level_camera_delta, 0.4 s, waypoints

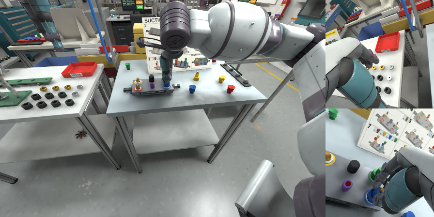R 19 295 497, 0 100 0, 7 0 100, 7, tips 20 44 152, 34 72 154, 8 69 153. L -332 108 409, 0 100 0, 62 0 -78, 119, tips 22 14 152, 30 -130 154, 6 -130 154. Base. Camera 374, 0 71 71, 100 0 0

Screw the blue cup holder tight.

R500501501500494500502t500499500i500501500m500501500 L500501501 B500500500
